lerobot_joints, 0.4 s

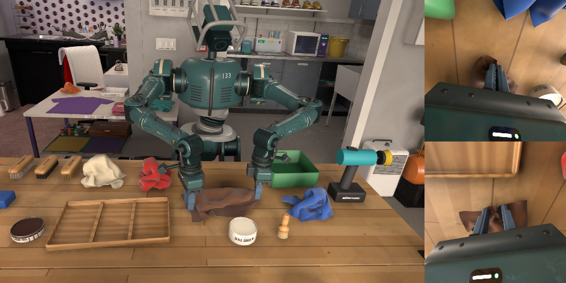R joints 83 12 -89 57 84 -86 -64, 576 -73 14, 0 -1 -100, -94 -34 0, 27. L joints 85 29 -91 77 87 -86 -43, 543 156 31, -1 0 -100, 100 -1 -1, 3. Torso joints 392. Base. Camera 1350 -55 604, -90 5 -43, 3 100 6
{"right_j1.pos": 82.5, "right_j2.pos": 11.7, "right_j3.pos": -89.3, "right_j4.pos": 57.4, "right_j5.pos": 84.1, "right_j6.pos": -85.7, "right_j7.pos": -63.8, "right_grip.pos": 25, "left_j1.pos": 85.3, "left_j2.pos": 29.4, "left_j3.pos": -91.4, "left_j4.pos": 76.8, "left_j5.pos": 87.1, "left_j6.pos": -85.7, "left_j7.pos": -42.9, "left_grip.pos": 3, "t1.pos": 392.0, "forward.pos": 0.0, "left.pos": 0.0, "turn_left.pos": 0.0}

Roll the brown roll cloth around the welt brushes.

{"right_j1.pos": 82.1, "right_j2.pos": 12.5, "right_j3.pos": -89.6, "right_j4.pos": 58.9, "right_j5.pos": 83.7, "right_j6.pos": -85.4, "right_j7.pos": -63.0, "right_grip.pos": 18, "left_j1.pos": 85.3, "left_j2.pos": 29.2, "left_j3.pos": -91.4, "left_j4.pos": 76.6, "left_j5.pos": 87.1, "left_j6.pos": -85.7, "left_j7.pos": -43.1, "left_grip.pos": 0, "t1.pos": 391.6, "forward.pos": 0.0, "left.pos": -0.2, "turn_left.pos": 0.0}
